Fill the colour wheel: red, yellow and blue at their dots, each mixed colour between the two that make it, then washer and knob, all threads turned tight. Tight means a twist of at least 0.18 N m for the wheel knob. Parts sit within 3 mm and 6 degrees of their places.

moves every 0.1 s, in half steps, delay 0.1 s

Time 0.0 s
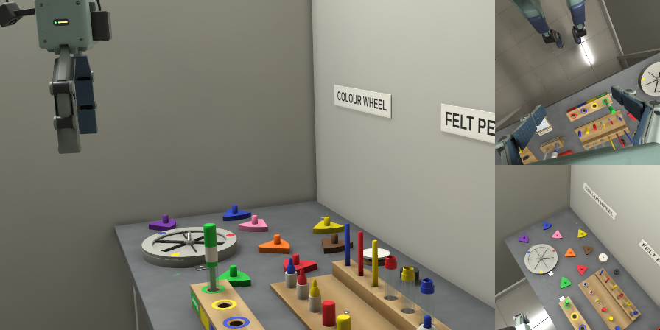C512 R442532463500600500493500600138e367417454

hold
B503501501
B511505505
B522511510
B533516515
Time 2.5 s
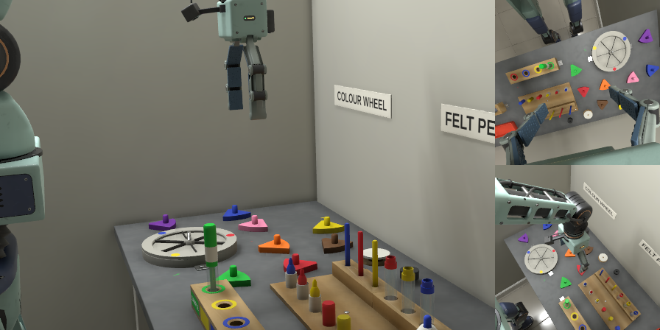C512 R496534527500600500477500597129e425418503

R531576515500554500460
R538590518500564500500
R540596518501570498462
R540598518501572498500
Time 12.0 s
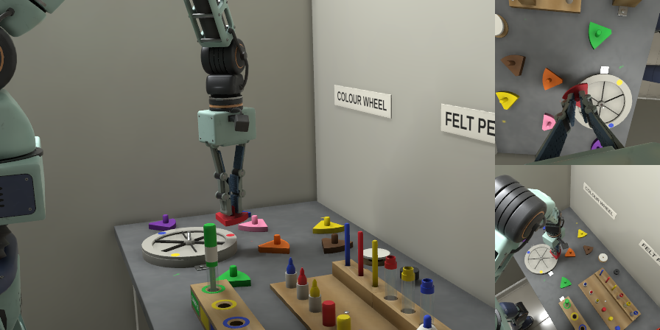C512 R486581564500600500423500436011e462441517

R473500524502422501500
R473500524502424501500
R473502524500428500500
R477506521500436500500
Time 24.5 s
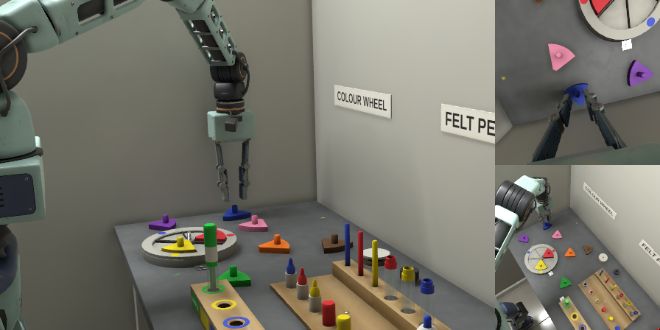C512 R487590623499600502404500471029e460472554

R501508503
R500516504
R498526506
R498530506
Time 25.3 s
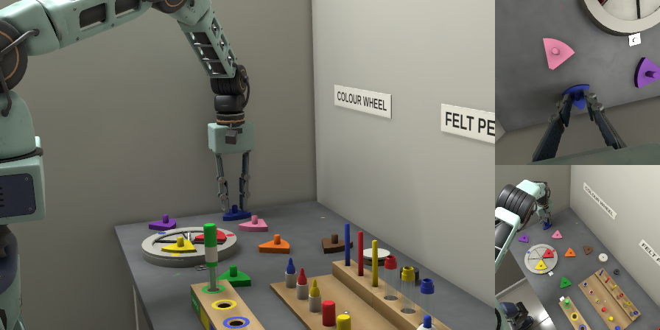C512 R487597625499600502404500471029e460478556

hold
R500498500500502500470
hold
hold
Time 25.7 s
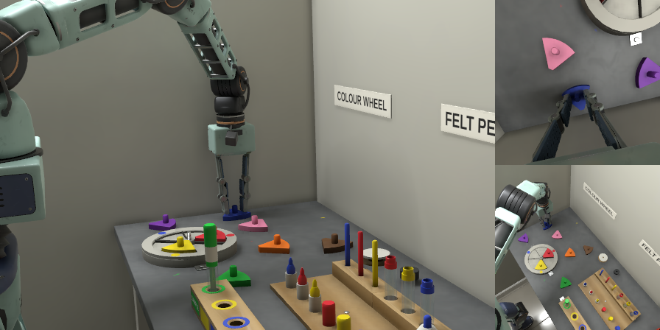C512 R487598624500600502404500472029e460478556

hold
hold
hold
hold
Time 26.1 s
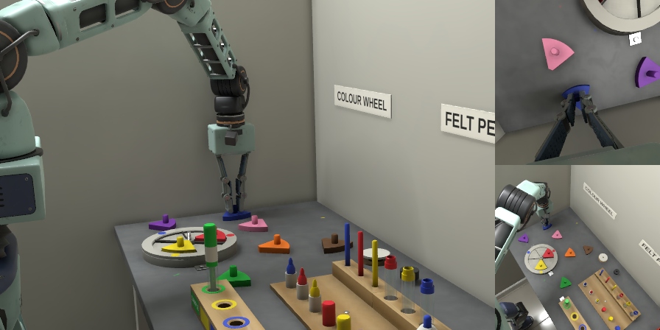C512 R487597624499600502404500472011e460478556

hold
R500488500
R500470500
R499444497500502500500
R494428493497510501500
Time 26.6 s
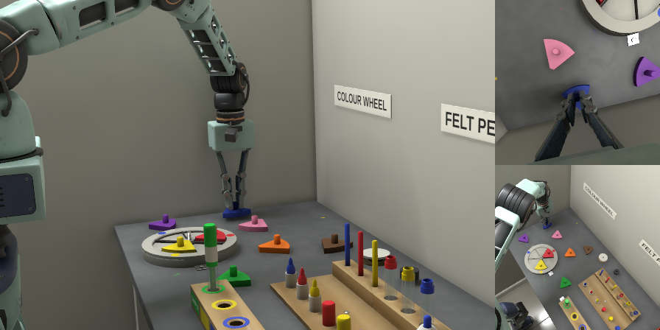C512 R487594625500600502404500472011e460476556

R486438477497536501500
R475464460497562501500
R469484453499574502500
R469494453499578502500
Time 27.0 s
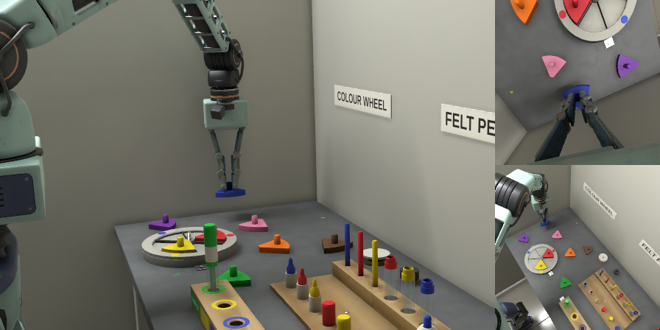C512 R484582620500600501400500498011e456463552

R470500451497578501500
R469500453497576501500
R469500453497576501500
R470500451497576501500
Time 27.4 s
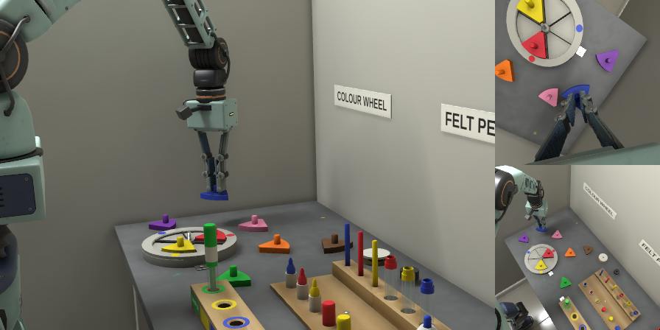C512 R477582609500600501416500554011e449453550

R470500451498578499500
R469500453498578499500
R469500453498578499500
R469500453498576499500
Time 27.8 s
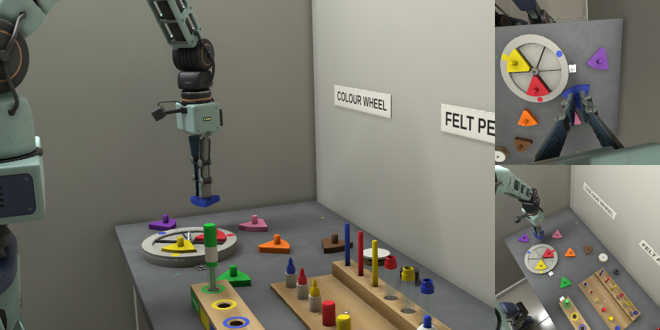C512 R470582599501600500460500592011e440445549

R470500451500576500500
R470500451500576500500
R470500451498576499500
R471500454498576499500
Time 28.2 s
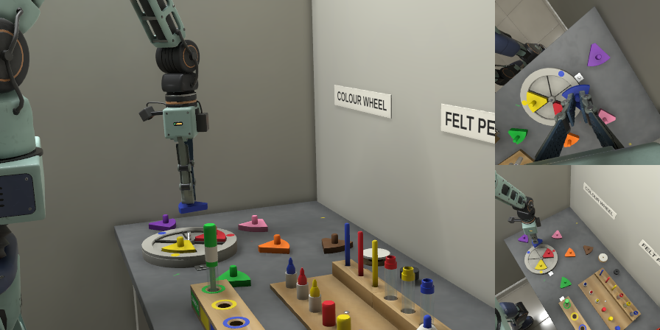C512 R463582588501600500518500598011e432440548

R472504456498572499500
R474510462500562500500
R483518474500542500500
R491522485498522499500
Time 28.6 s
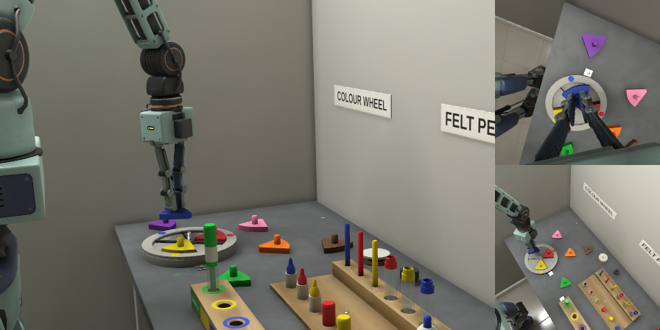C512 R457583579501600499566500575011e425437548

R498514495498508499500
hold
R500500500
R500500500
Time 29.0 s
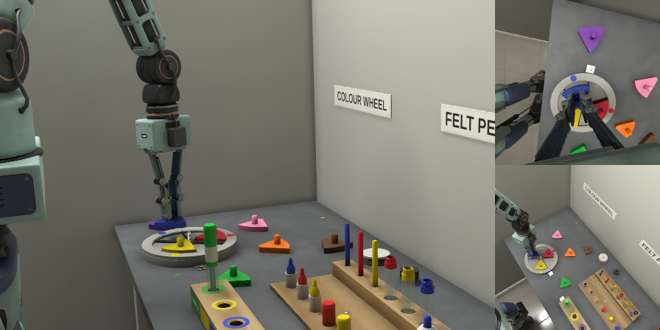C512 R456586577502600498573500568011e424438550

R500502500
R499508502
R499518504
R501526503
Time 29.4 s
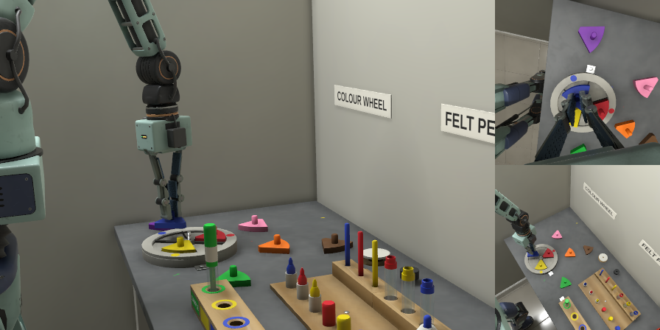C512 R456586577502600498573500568011e425439550

R502530501
R500524500
R497518501
hold
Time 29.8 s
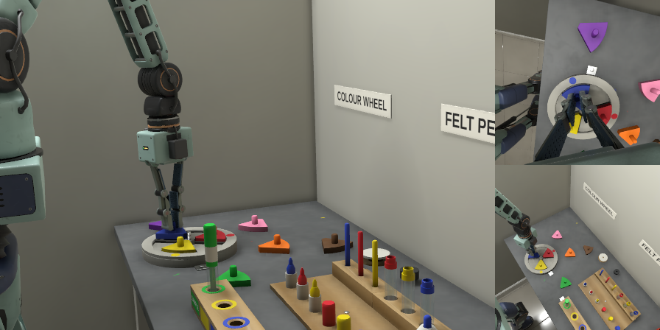C512 R456592577502600498573500568011e427443554

R500502500
R500500500502500501500
hold
hold
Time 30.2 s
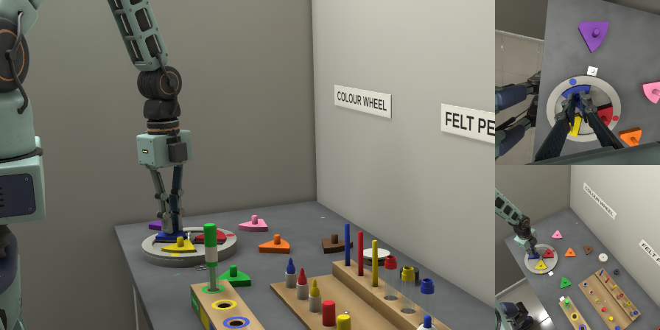C512 R456593577502600499573500568011e428443554

R500500500500500500518
hold
hold
hold
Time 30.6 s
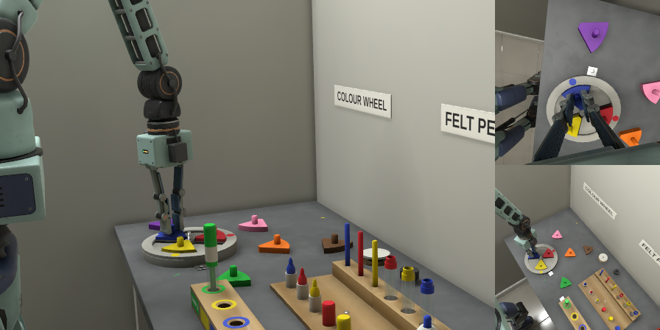C512 R456593577501600499573500568024e428443554

hold
hold
R500486500
R504472500
R526464495500498500500
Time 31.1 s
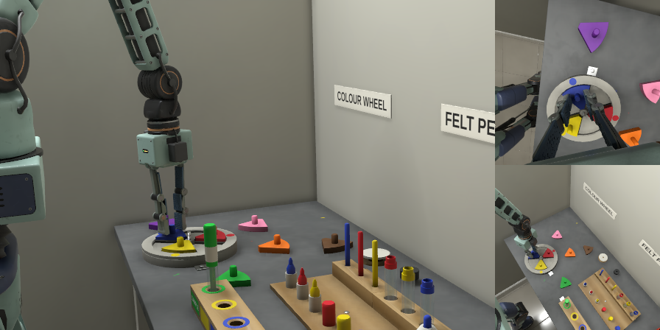C512 R456592577501600499573500568029e428442553

R553466487500494500500
R580478483499490502500
R599492479499488502500
R607500476500486500500e571516473
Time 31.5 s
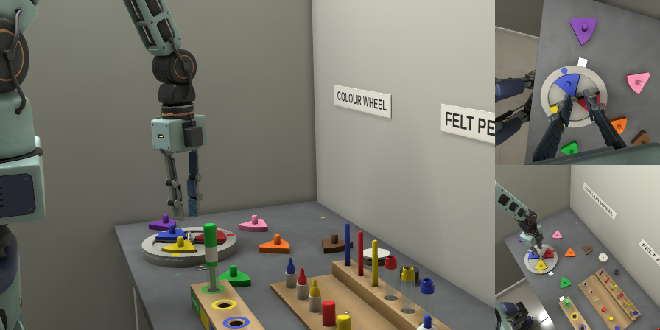C512 R466585575501600499570500571029e432439548

R607500476502486501500e570518470
R605500475502486501500e564524474
R604502477500486500500
R597508479500488500500
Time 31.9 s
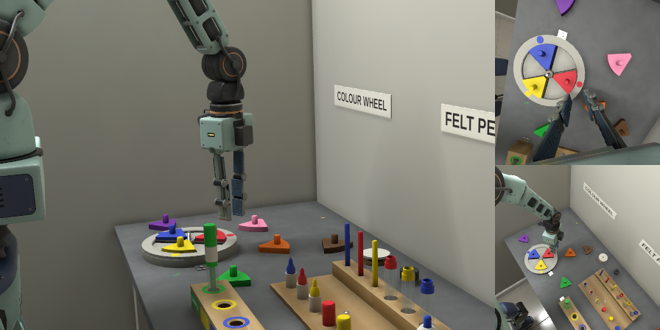C512 R490585569500600500562500578029e447444542

R585514481501490498500
R555520488501492498500
R526522495
R509514499
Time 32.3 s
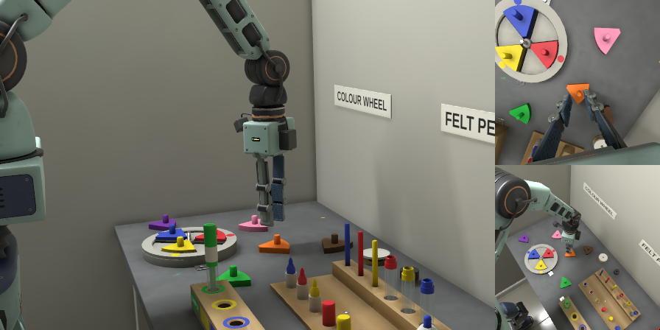C512 R507588565499600500556501583029e457451539

hold
hold
hold
R500508500
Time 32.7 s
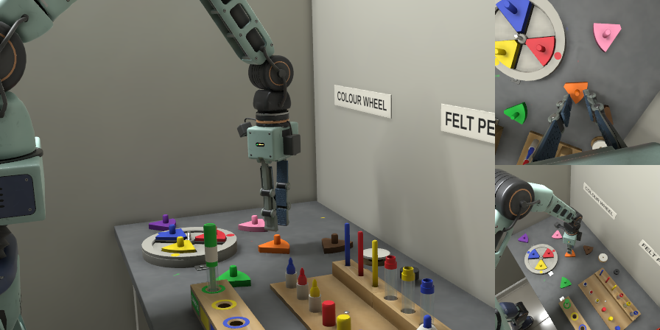C512 R508590565500600500555500583029e459452539

R500516500
R500524500
R500528500
R500526500
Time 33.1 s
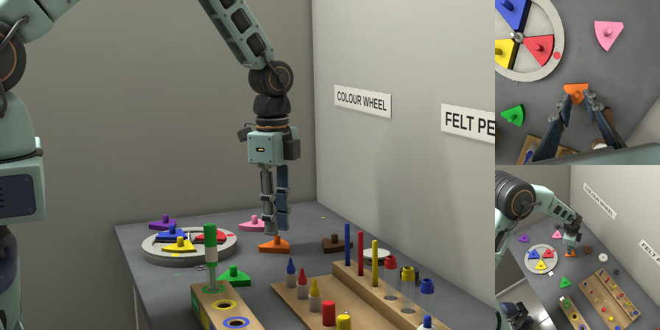C512 R508593565500600500555500583030e460454540

R500520500
hold
hold
R498500499500500500470
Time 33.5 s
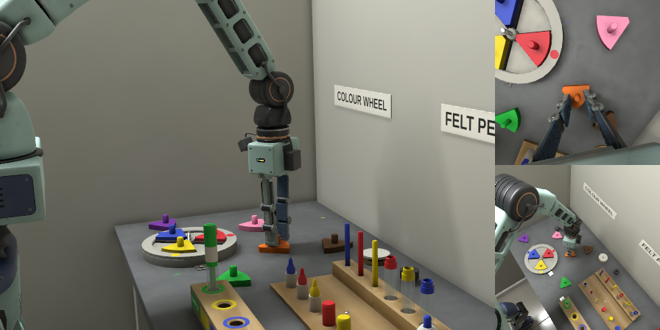C512 R508597565500600500555500583029e461457541

hold
hold
hold
hold
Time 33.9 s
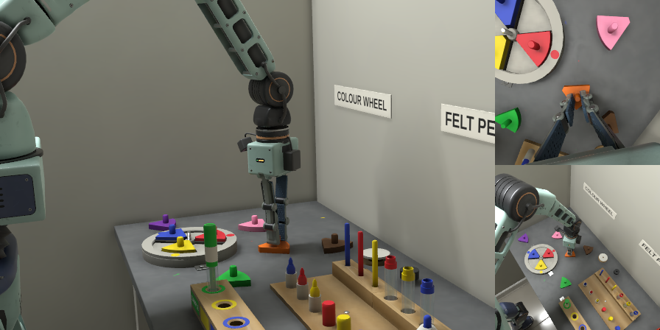C512 R508597565500600500555500583012e461457541

hold
hold
hold
R500490500
R500474500
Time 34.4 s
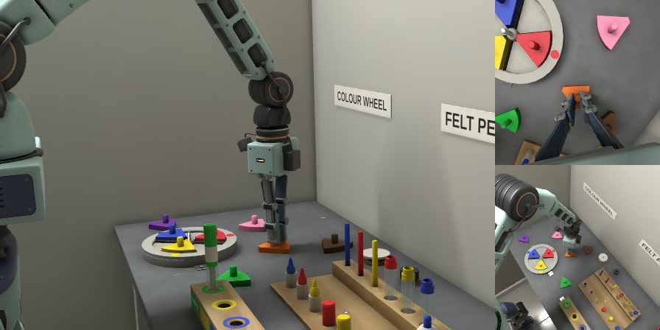C512 R508597565500600500555500583011e461457541

R500452500
R496436500500504500500
R469440496500526500500
R442454489499548502500
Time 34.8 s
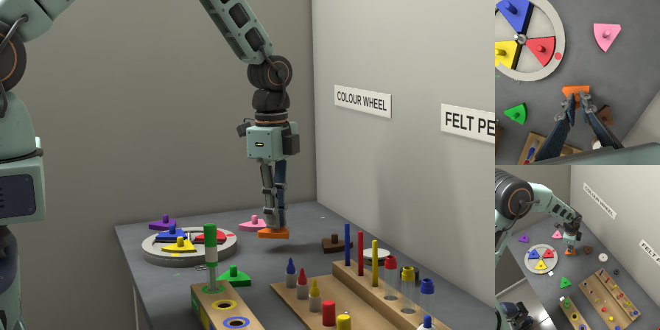C512 R508588565501600500556500583011e457451539

R425474489499562502500
R419490487499568502500
R419500487497570501500
R421502488498568499500
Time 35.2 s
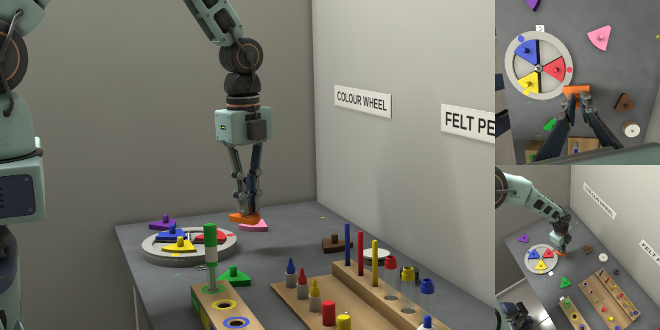C512 R493581563500600500586500551011e445441540

R425508489500562500500
R435514489499554502500
R460518492499536502500
R480520496500518500500
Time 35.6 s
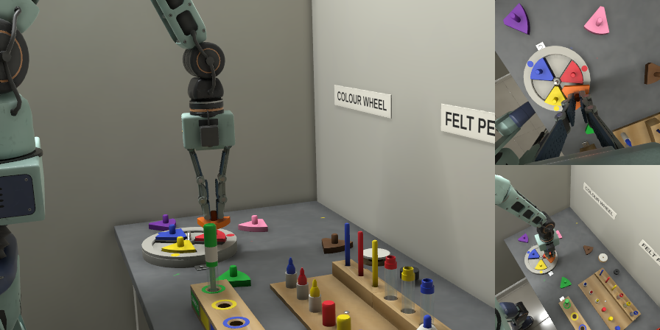C512 R477583560500600500600500506011e435437543

R494512500
hold
hold
hold
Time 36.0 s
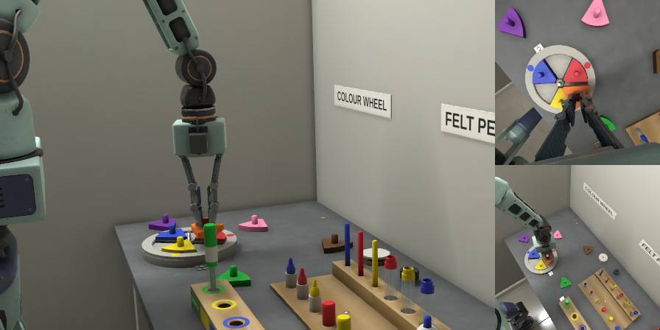C512 R474585560500600500600500498011e435438545

R500510500
R497520501
R499528502
R500528500
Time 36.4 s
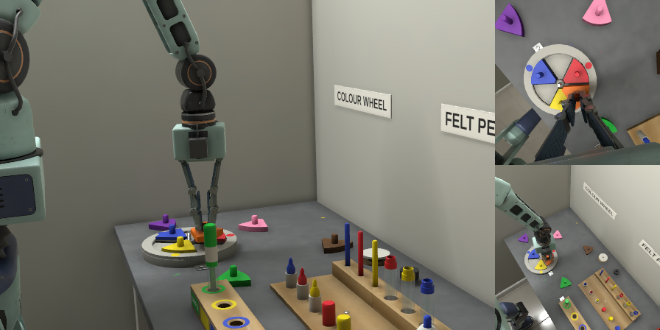C512 R474588560500600500600500498011e436440546

R500524500
R500518500
R500510500
hold
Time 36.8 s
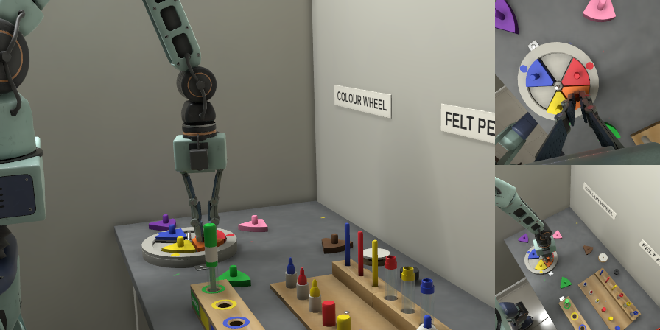C512 R474593560500600500600500498011e439443547

hold
R500500500499500502518
hold
R500500500500500500500
hold
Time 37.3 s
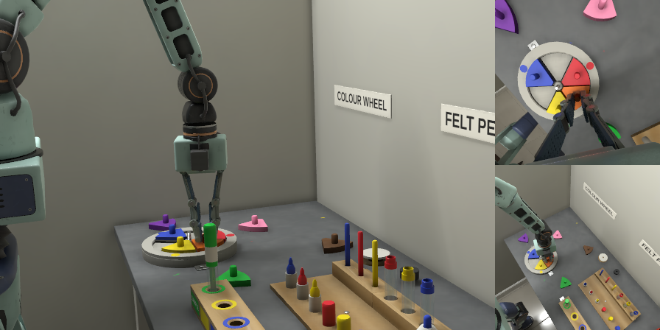C512 R474593560499600499600501498020e440444548

hold
hold
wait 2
R500488500
R501476496
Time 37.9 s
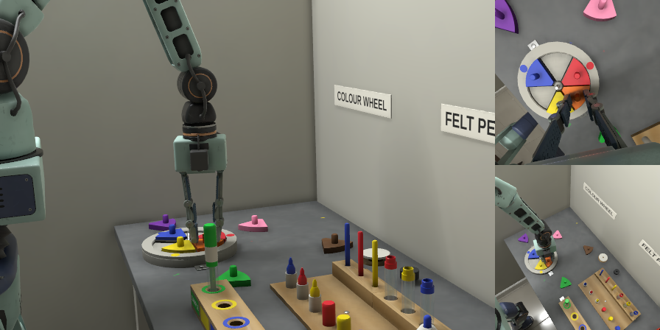C512 R474593560500600499600500498029e440444548

R508464480
R516462459500502500500
R527476433
R535490413500504500500
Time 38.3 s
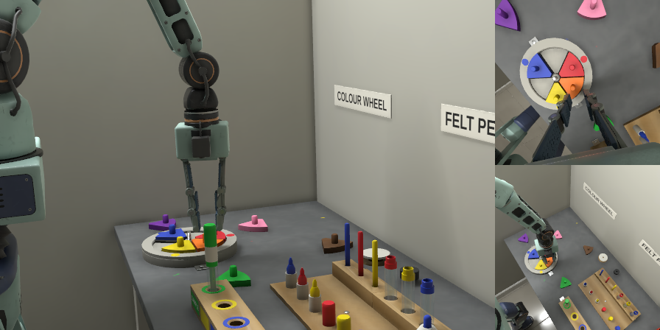C512 R476586554500600500600500498029e437438543

R539498404
R536502405500502500500
R534508417500504500500
R529514428
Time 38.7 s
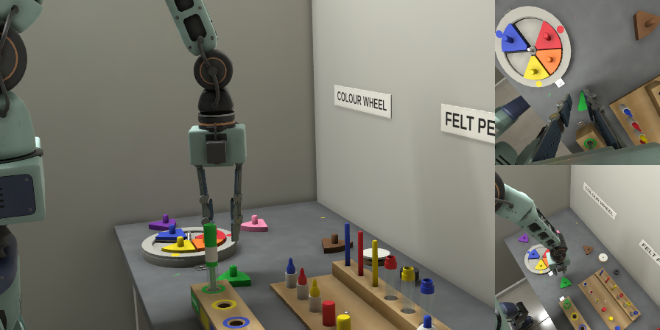C512 R484586533500600500600500495029e446436531

R518520451
R507522477
R502516494
hold
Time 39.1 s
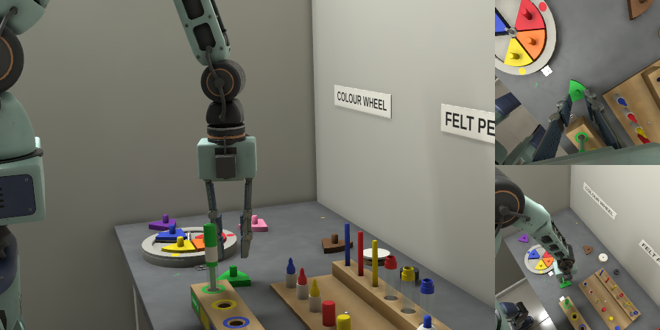C512 R487590524500600500600500494029e454438525

hold
hold
R500506500
R500516500
R500526500
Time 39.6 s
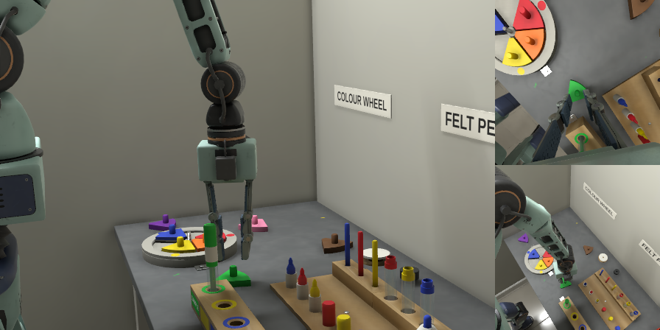C512 R487590524500600500600500494029e455439525

R500530500
R500526500
R500518500
R500510500
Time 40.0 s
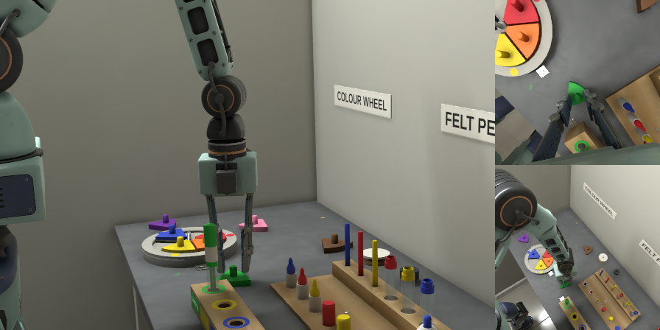C512 R487596524500600500600500494029e459443525

hold
hold
R500498500500500500470
hold
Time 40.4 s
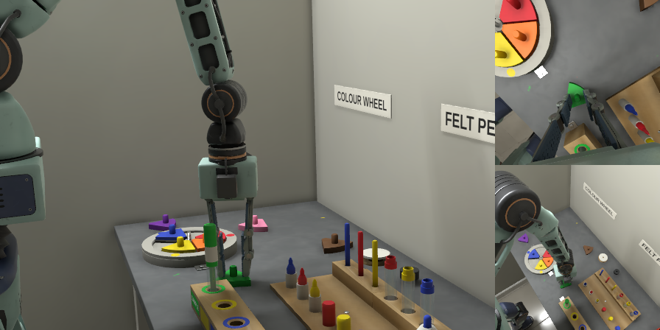C512 R488598524500600500600500494029e460444525

hold
hold
hold
hold
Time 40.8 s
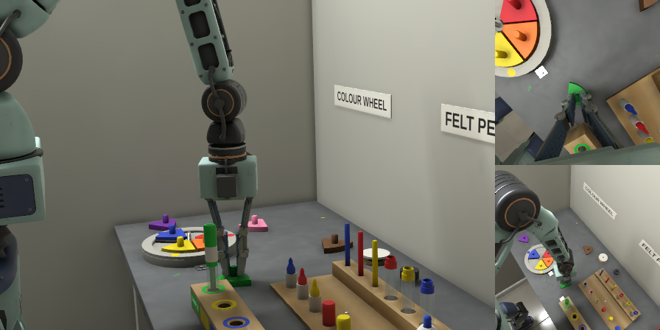C512 R487597524500600500600500494012e460444525

hold
hold
R500488500
R500472500
R498448499
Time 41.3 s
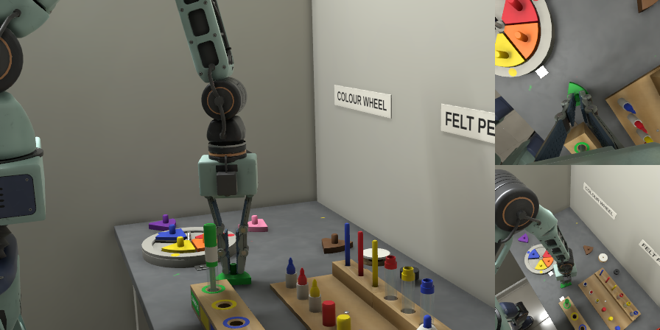C512 R488596524500600500600500494011e459443525

R496430505500492500500
R485438516500466500500
R475460529498442499500
R471482536497428501500
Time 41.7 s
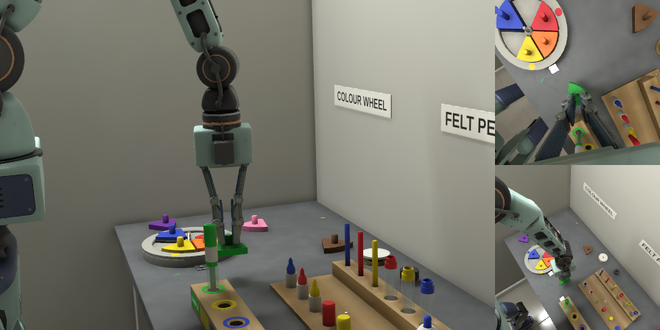C512 R485583527501600500599499512011e449434524

R467496539499426502500
R468500537502426501500
R468500537502426501500
R470500537500426500500e498496495
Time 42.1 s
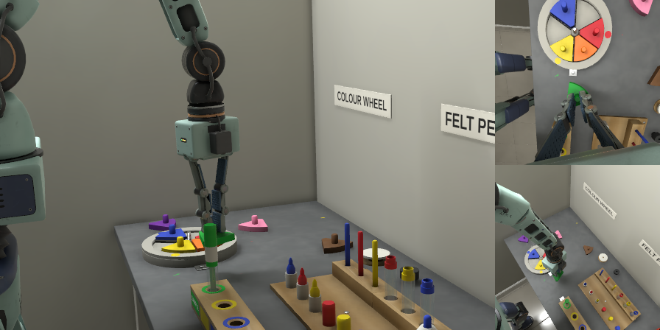C512 R478581535500600500578500563011e444431524

R470500537500426500500e498496499
R468500537502426501500e497498503
R468500537501426503500e495500502
R468500537500426500500e495500502
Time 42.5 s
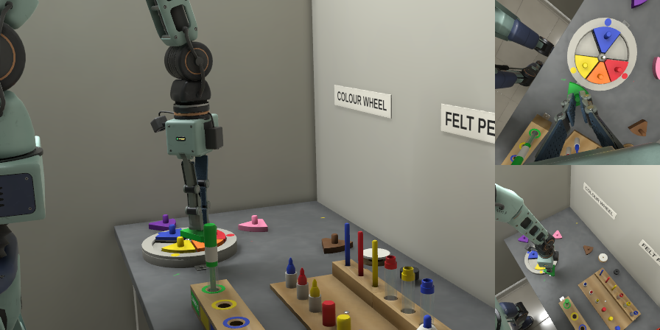C512 R472582543500600500531500595011e443430525

R470500537500426500500
R468500537502426501500
R468500537502428501500
R468500537500426500500
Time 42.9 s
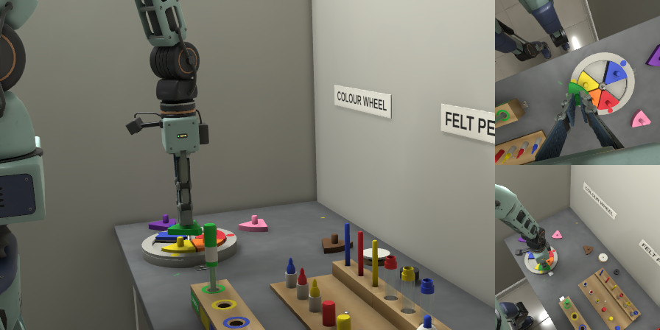C512 R465582551500600500475500597011e442431526

R468500537500426500500
R471500536500428500500
R471500536500428500500
R471504534500432500500
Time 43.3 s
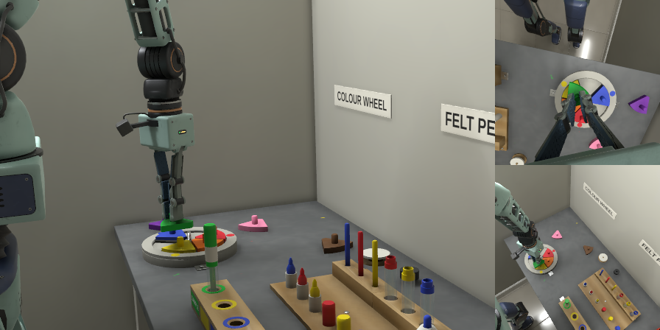C512 R458582559500600500427500568011e441431528

R473510530502442501500
R481518520501460503500
R492520510500478500500
R496514505
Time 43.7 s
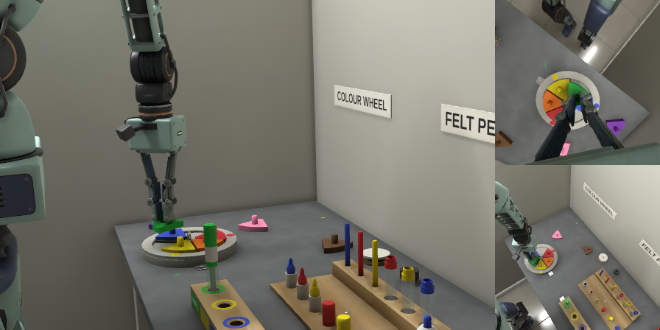C512 R453584565500600500407500536011e443433531

R497504501500498500500
hold
hold
R501510498
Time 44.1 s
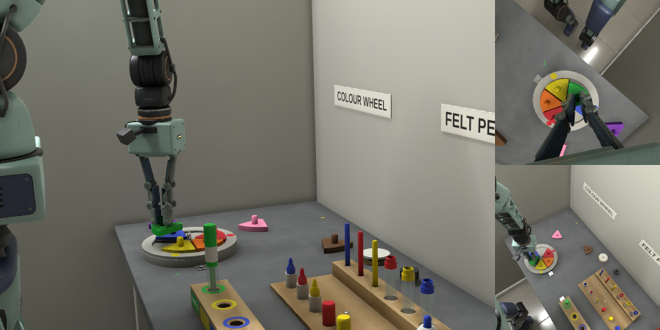C512 R453585565500600500406500533011e443435533

R501520498
R501526498
R501528498
R499526497
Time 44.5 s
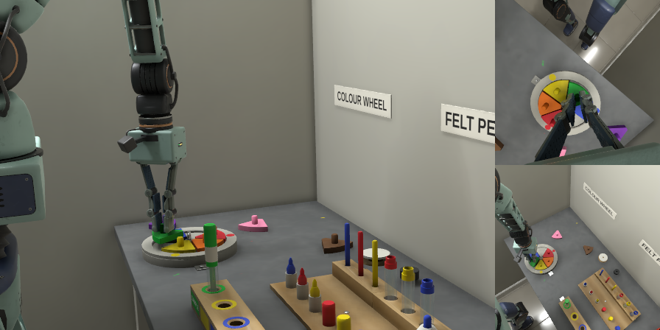C512 R453590565500600500406500533011e444437535

R500518500
R500510500
hold
hold
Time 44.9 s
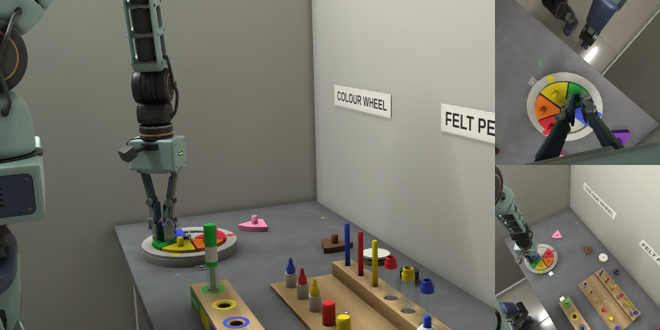C512 R453594565500600500406500533011e445440539

hold
R500498500500500500518
hold
R500500500
hold
